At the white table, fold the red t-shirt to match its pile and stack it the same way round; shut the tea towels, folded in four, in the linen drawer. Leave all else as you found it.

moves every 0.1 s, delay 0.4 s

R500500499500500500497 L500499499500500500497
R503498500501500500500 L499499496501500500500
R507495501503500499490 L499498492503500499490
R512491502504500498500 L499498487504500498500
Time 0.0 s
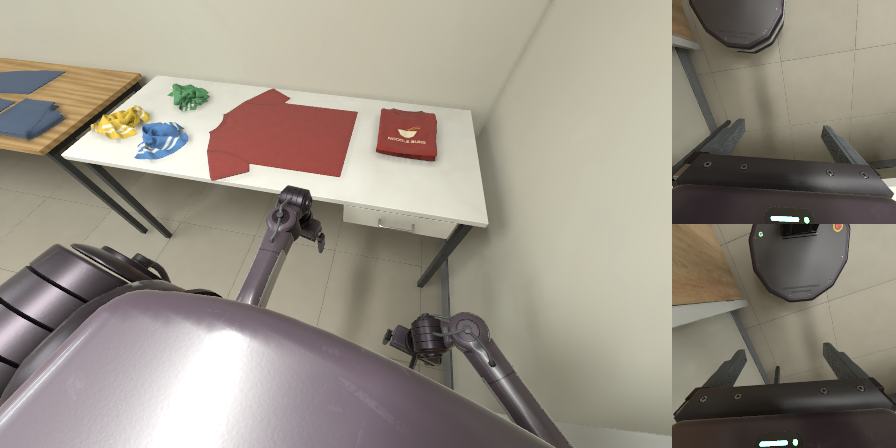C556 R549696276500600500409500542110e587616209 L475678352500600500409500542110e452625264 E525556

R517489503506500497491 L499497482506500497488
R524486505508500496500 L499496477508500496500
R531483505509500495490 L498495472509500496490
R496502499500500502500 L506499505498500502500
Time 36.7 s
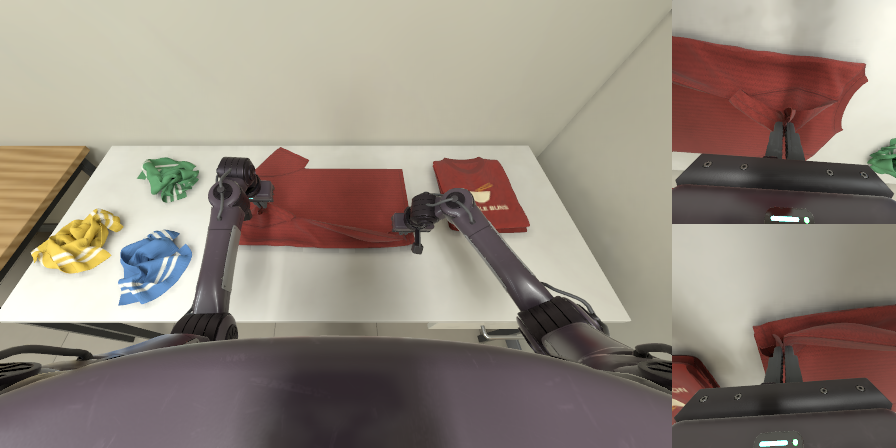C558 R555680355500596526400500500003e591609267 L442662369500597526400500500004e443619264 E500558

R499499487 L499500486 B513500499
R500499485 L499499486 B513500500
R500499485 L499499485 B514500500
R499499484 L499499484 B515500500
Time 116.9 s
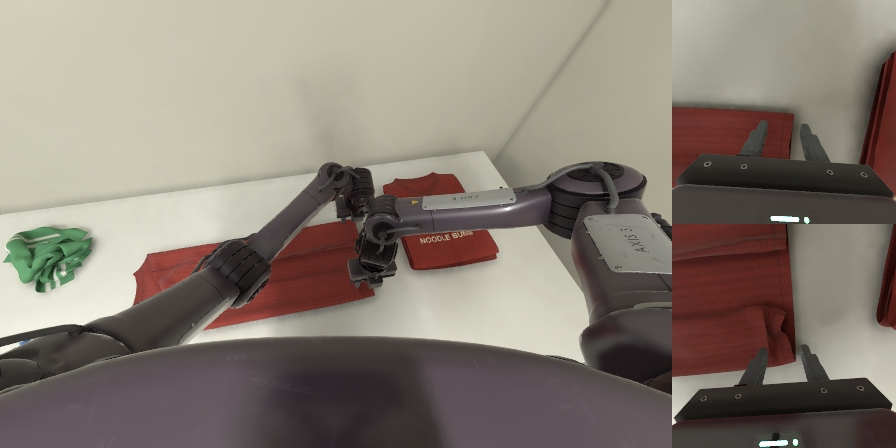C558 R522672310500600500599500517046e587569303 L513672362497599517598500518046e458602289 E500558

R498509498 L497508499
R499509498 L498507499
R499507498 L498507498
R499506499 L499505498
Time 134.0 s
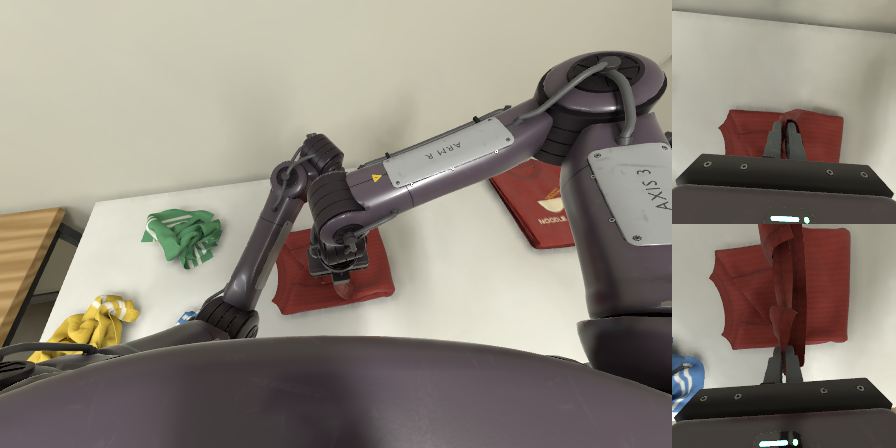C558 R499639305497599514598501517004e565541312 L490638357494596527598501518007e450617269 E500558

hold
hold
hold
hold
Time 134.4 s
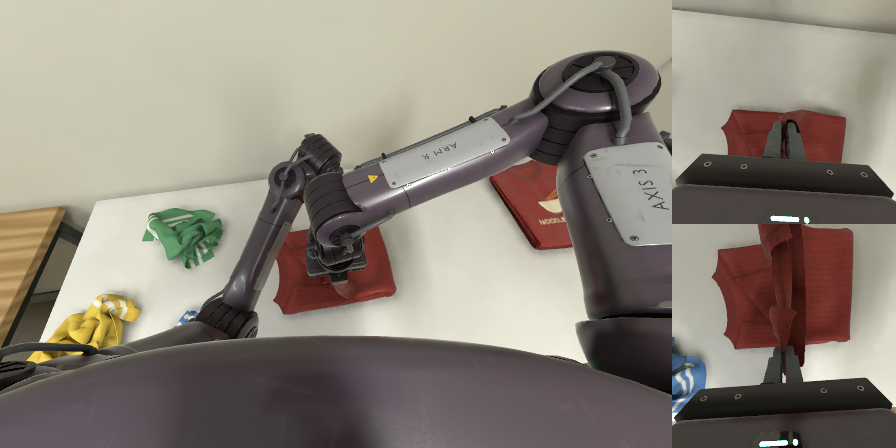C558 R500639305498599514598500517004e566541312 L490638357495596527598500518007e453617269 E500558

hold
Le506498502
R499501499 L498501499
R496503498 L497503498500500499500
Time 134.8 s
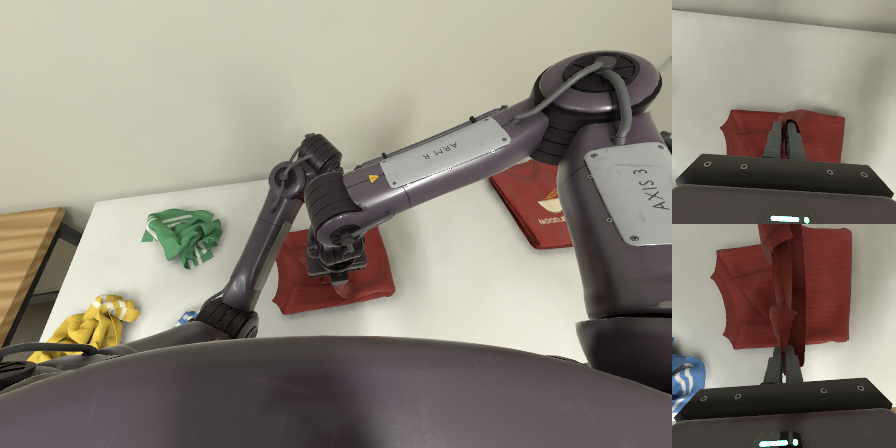C558 R499639305498599514598500517004e566541312 L490638357495596527598500518007e452617269 E500558

R493506497499500500500 L493507497499500499500
R489509497 L489509496499501498500
R486513496499500500500 L485512495499501498500
R484515495498500499500 L483515495499501497500
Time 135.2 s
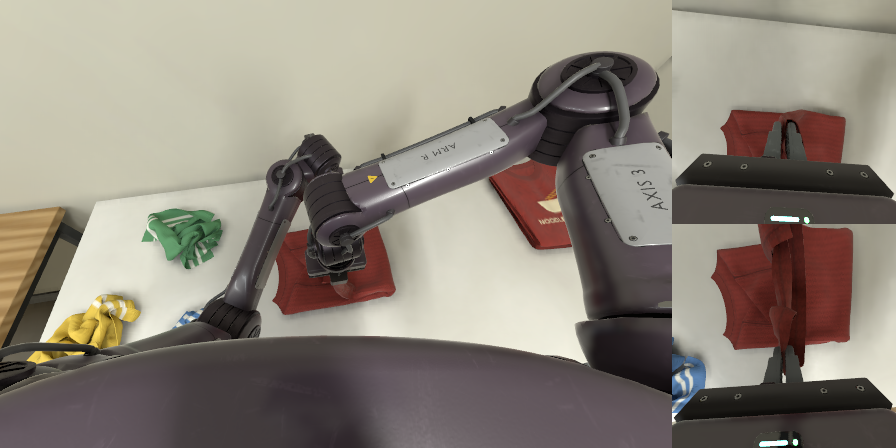C558 R499639305498599514598500517004e565542312 L489639357495596527598500518007e453617269 E500558

R482516495 L482517495499501497500
R481517495499500500500 L482517495499501497500
R481517496498500500500 L482517495499501497500
R482517496498500500500 L483517494499501497500
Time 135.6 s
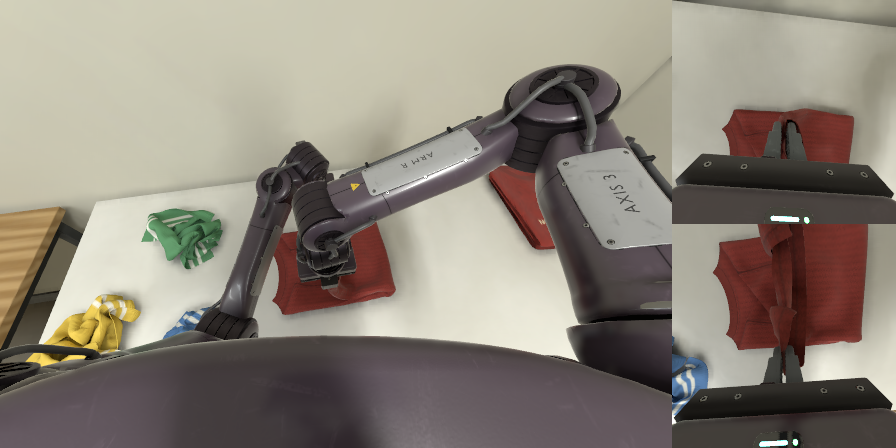C558 R494644303498599512598500517004e560545313 L484644356498597525599497517007e452618265 E500558

R483518495498500500500 L483517494499500497500
R483518495498500500500 L483517495498500497500
R483517495498500499500 L483518495498501496500
R483518496498500498500 L484519494499501496500
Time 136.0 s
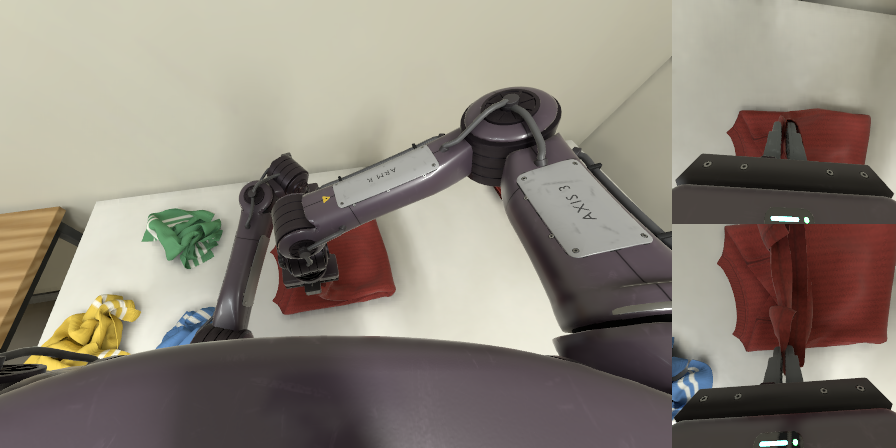C558 R486652302499600509598500517004e551551313 L476652354504597524599493516007e451621259 E500558

R484518496498500498500 L484519494498501496500
R484518495498500498500 L484518495498501496500
R486517496499501498500 L486516495499501496500
R488514497499500498500e484517491 L488514495499500497500
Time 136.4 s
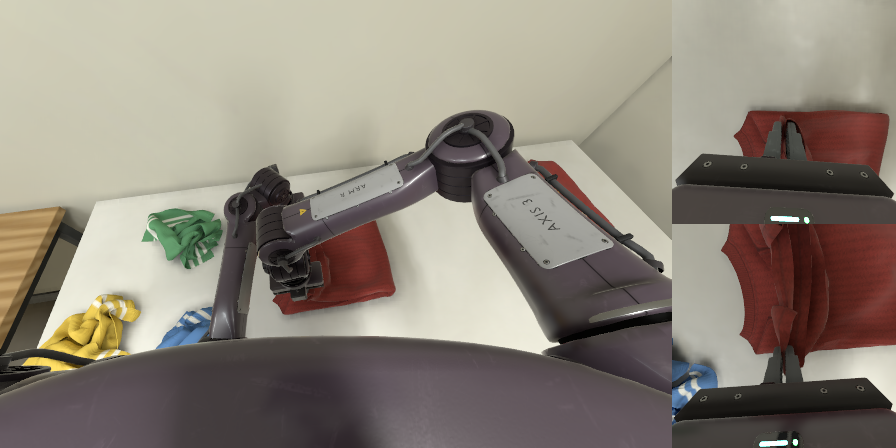C558 R478660300500600505598499517004e543557311 L469660352510597521598487515007e452622255 E500558

R491511497499500499500e491517493 L491511496499500498500
R494508497e493510495 L494508497499501499500
R496504498500500500500e493506496 L497504498499500499500
R499501499e497502498 L499501499
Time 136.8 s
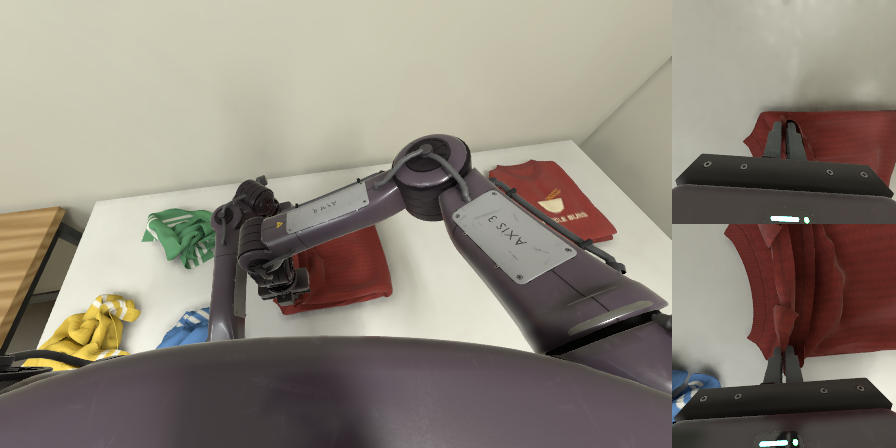C558 R471668299504600503598496517004e533563308 L462668350516597519597481514007e454622253 E500558

hold
hold
hold
hold
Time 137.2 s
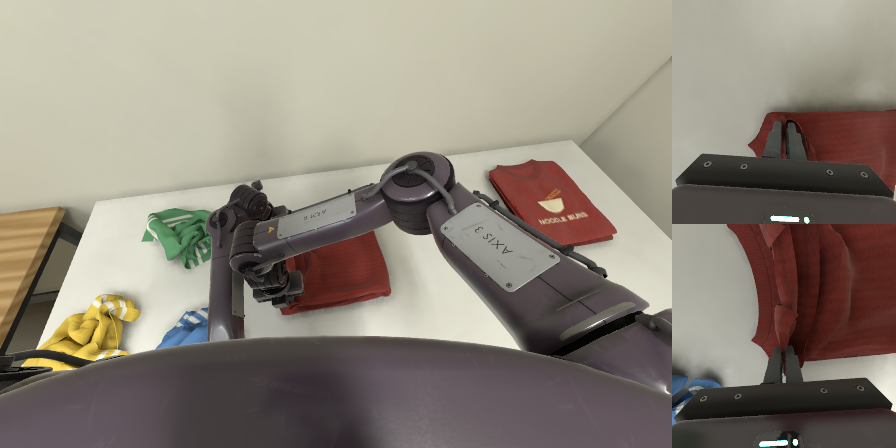C558 R468672298505600502598495517004e530568305 L459671349518597517597480514007e454622253 E500558

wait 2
R500500499500500500510 L499499499500500500508
R499500499499500500519 L498499498500500500518
R498499498 L497498498
L497498498
R500498499
L500499499e494500507
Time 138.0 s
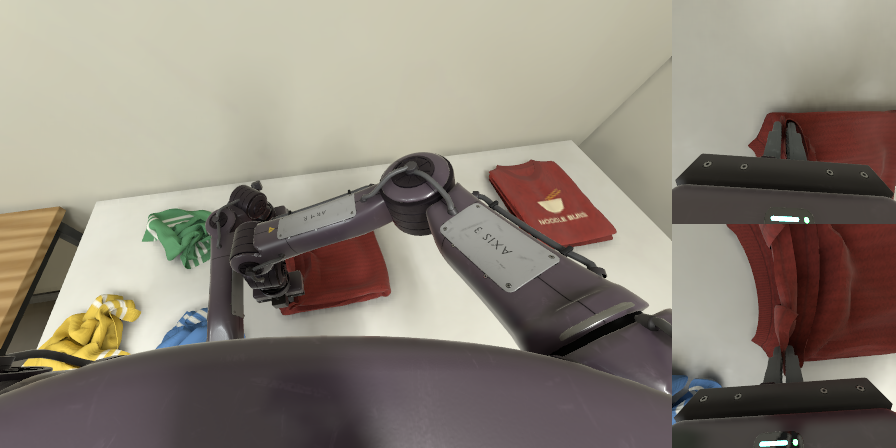C558 R468672298505600502598495517004e529568305 L459671349518597517597480514007e454622253 E500558

R501499499 Le491499510
R501500499501500500507 L500499500500500500505
R500498499500500502500 L499498499e496499508
R499495498499500505500 L497495497e498499508
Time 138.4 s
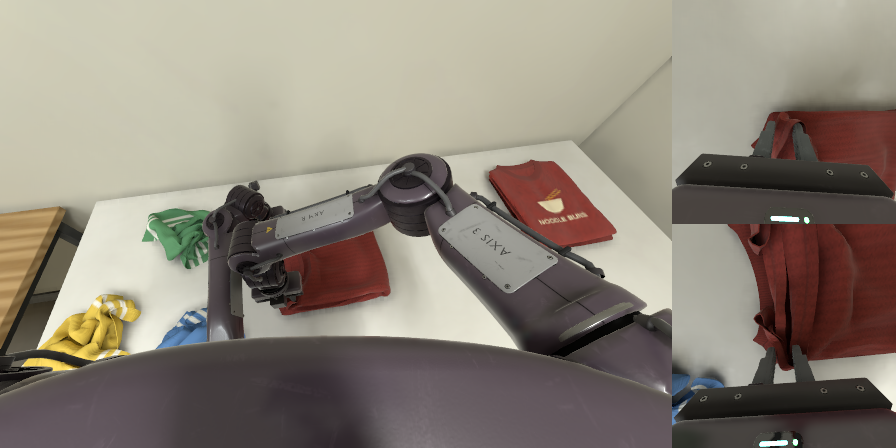C558 R467672298505600501598495517023e529568305 L457671349518597517597480514025e454622253 E500558

R498491499499500506500 L496490498
R498486499499500505500 L497485499
R499485499500500504500 L499485499500500502500
R502487499500500502503 L501488498500500504503
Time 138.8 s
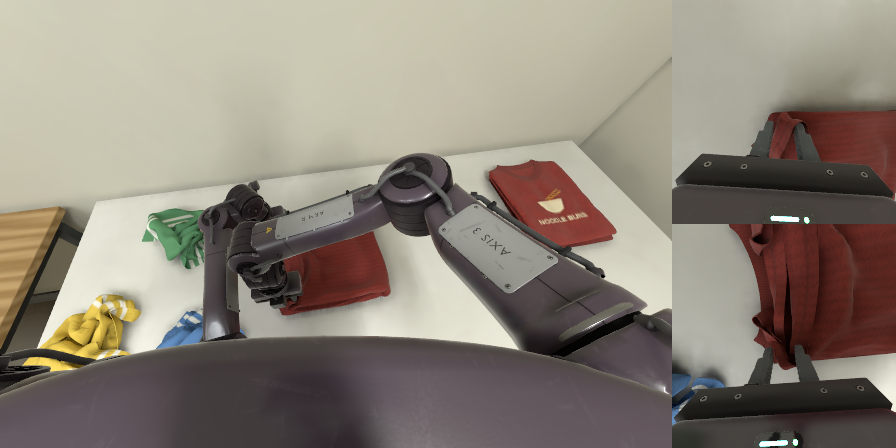C558 R467671298504600501598496517030e530568305 L457671349518597517597480514030e452621256 E500558

R504485499499500502500 L502487499500499506500
R506481500499500503505 L503484499500499509505
R513479501500500502500 L508481500500498511500
R522479503501500502508 L514481501500498512500
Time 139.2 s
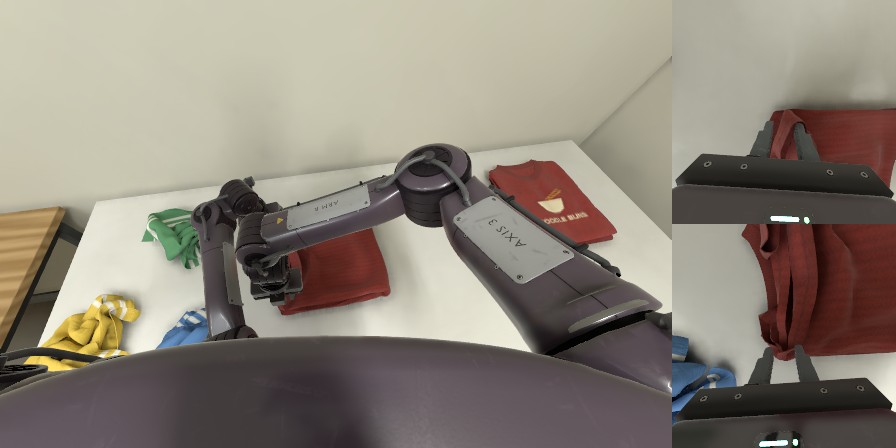C558 R466666298496600500598504517030e535566308 L455666349517597517597480515030e456620258 E500558

R529484504501500501500 L522484502501499508500
R533491505502500499510 L529488504501500503505
R534495506502500498500 L533492504501500501500
R534496505502500498503 L535494504502500500500
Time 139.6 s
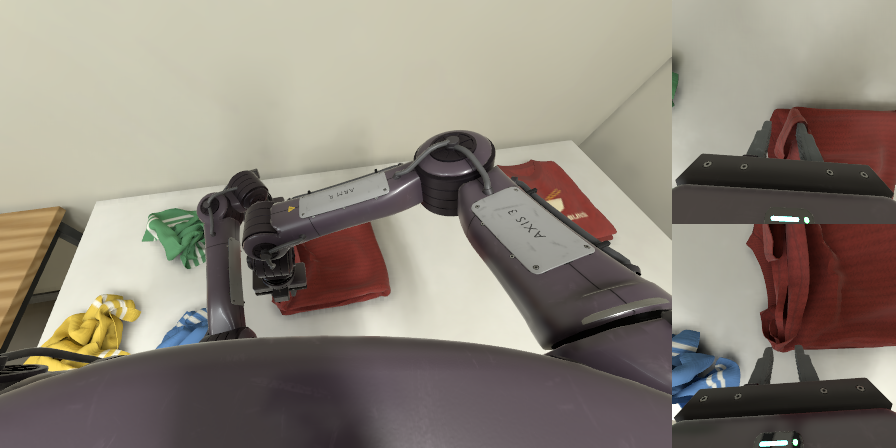C558 R469659298493600499598507517030e541562310 L457659349504598517598493516035e455621258 E500558

R534496505 L535495504502500500500
R534496505502500499500 L535495504502500500505
R535497505502500498500 L535496504
R534497505502500498504e528490497 L534496504501500500500
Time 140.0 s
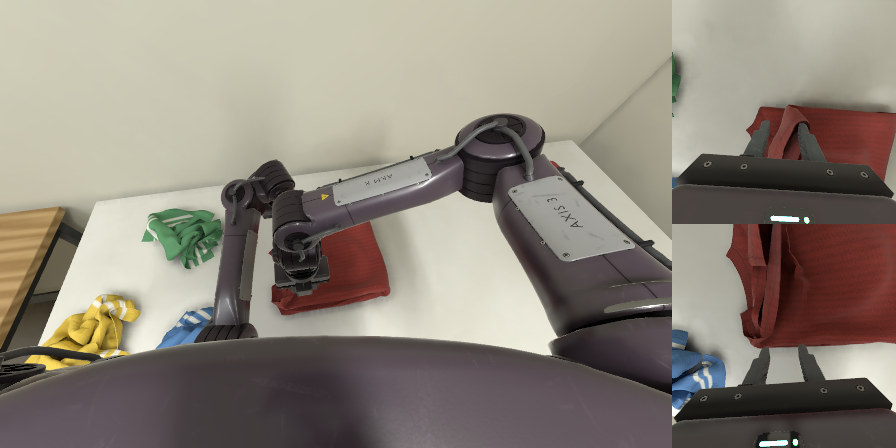C558 R482654301493600502598506517040e554558313 L468654350496598518599500517040e454620261 E500558

R534496506502500498500e527490495 L534496505502500500500
R533496506502500499500e529491493 L534496504502500500504
R530497504502500499500 L530496503
R525497503501500499503 L526496503501500500500
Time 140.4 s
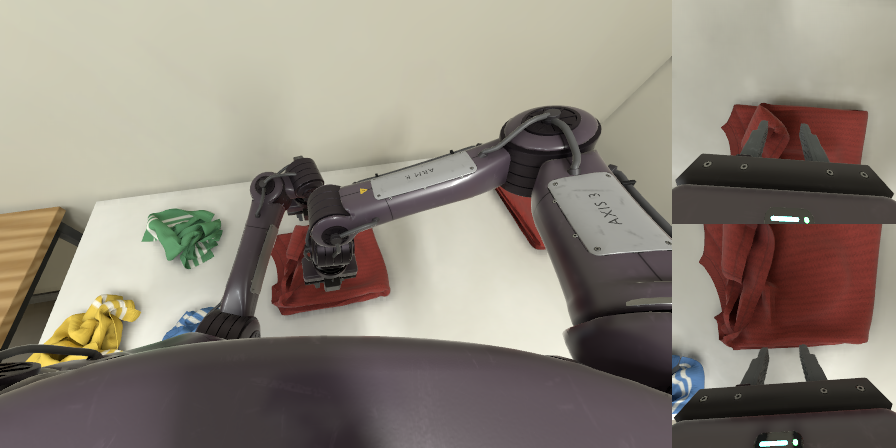C558 R497652304495600505598504517043e567555312 L483652353496598521598501517045e454618266 E500558

R519497503501500499500 L519496502
R514498502501500499500 L513498501501500499500
R507499500 L507498500
R502499499 L502499499
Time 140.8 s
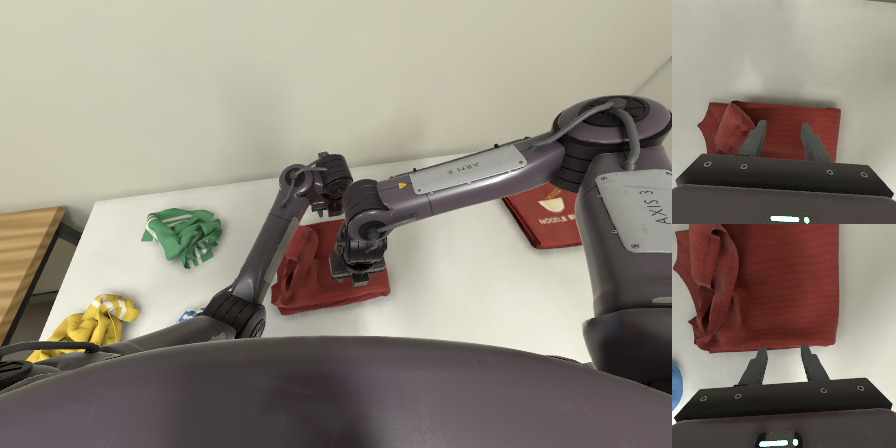C558 R511650306497600508598502518047e580551309 L498651355495597523598501517049e456615272 E500558

R499499499
hold
hold
hold
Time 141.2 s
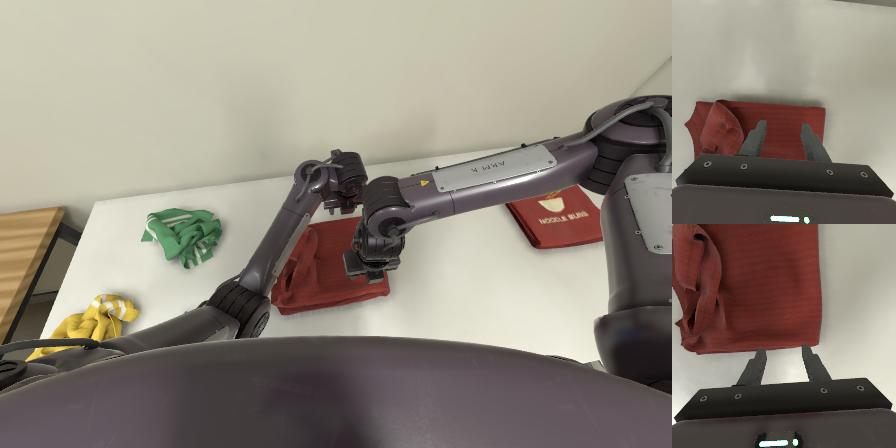C558 R518650308498600509598501517050e585549307 L504650356496597524598500517049e457613275 E500558

hold
R499500499 L498499499
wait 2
L498502497499500501496
L497505494499500502486
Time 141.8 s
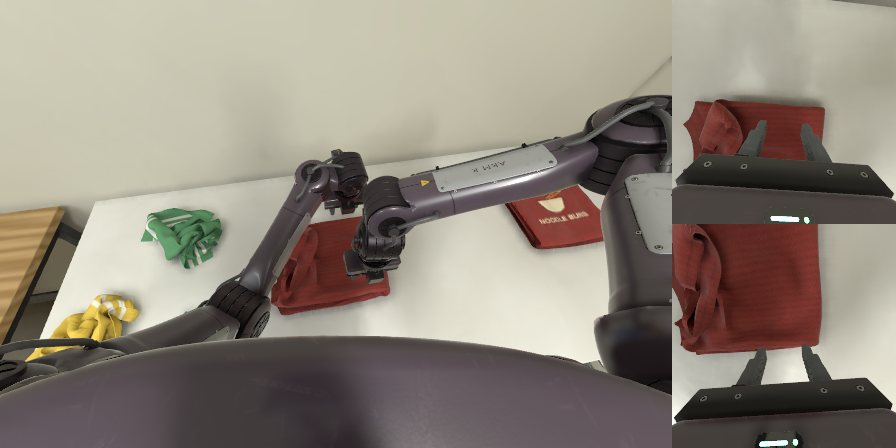C558 R518650308498600509598501517050e586549307 L505650356496597524598500517049e457613275 E500558

L497509492498499503500
L496512490497499504471
L495515487496499504500
L493518485495499505466
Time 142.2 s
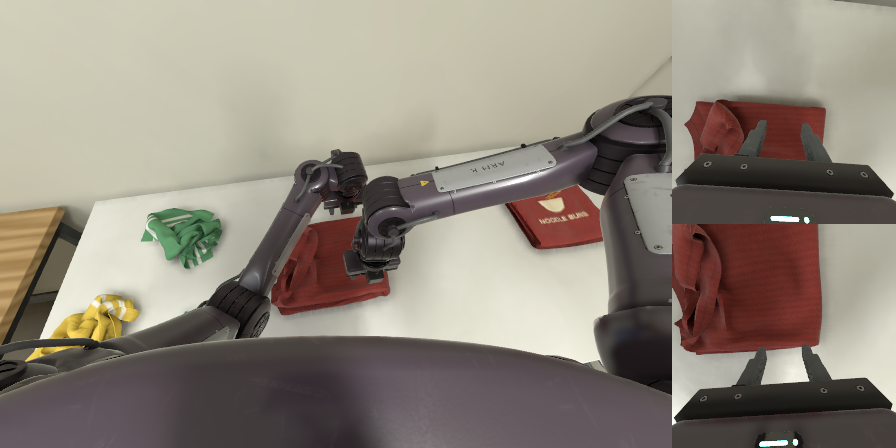C558 R518650308498600509598501517050e586549307 L504650356495597523598501517049e457613275 E500558

L493519484495499506500
L493519485495499506486
L491520488496499506500
L489520491497499506500
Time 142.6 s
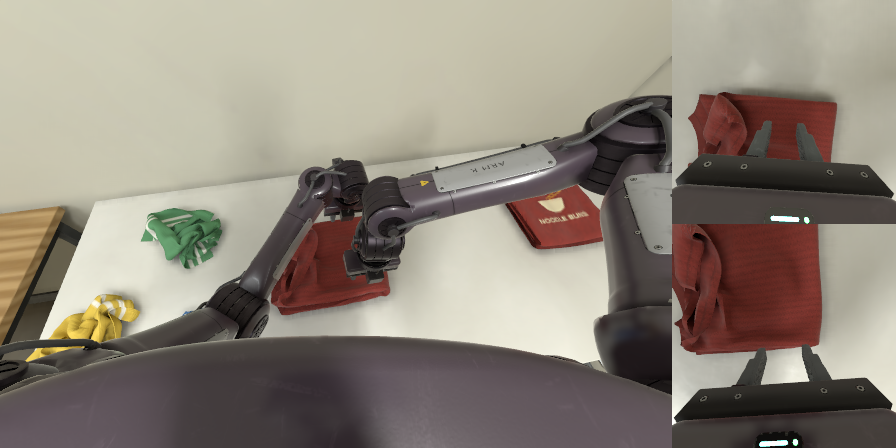C558 R518650308498600509598501517050e585549307 L503656352490598519598507519028e457614274 E500558

L489517494498499505500
L490514497499499505500
L492511498500499504500
L495507498
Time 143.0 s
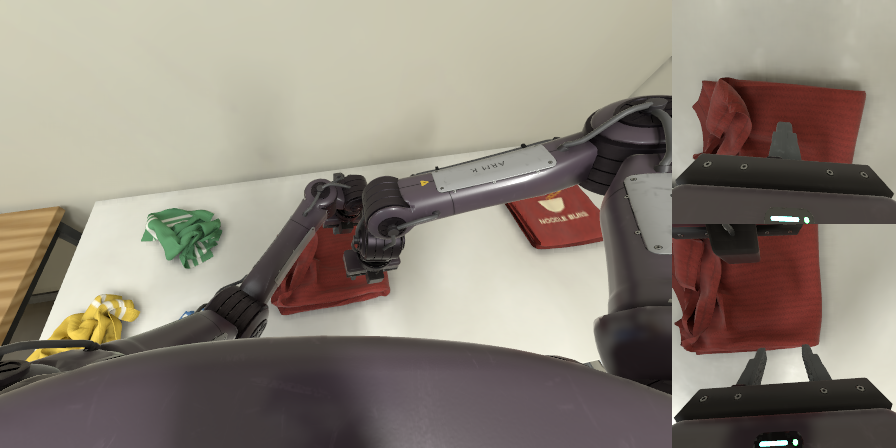C558 R518650308498600509598501517050e585549307 L500665346480597511597517519000e456614273 E500558

L497502498500500501500
R499499499
L500499499
hold
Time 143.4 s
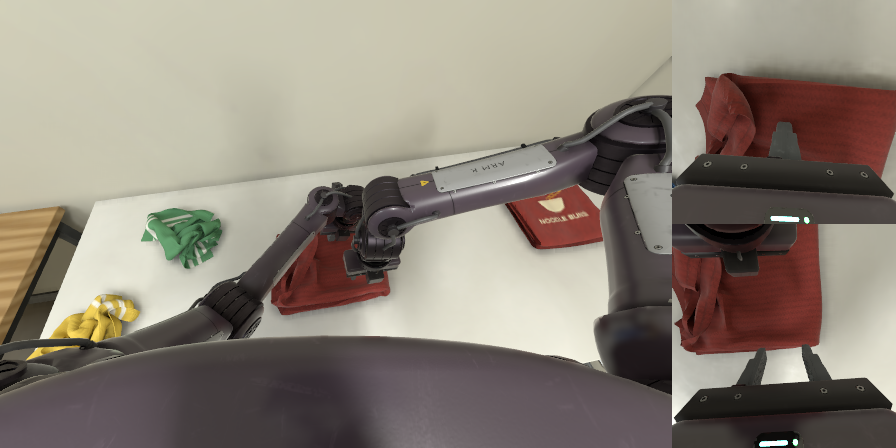C558 R518650308498600509598501517050e586549307 L495672344473596509595525520000e453614275 E500558

L499499499
L496500499
L491500498
L486500497
L482501496
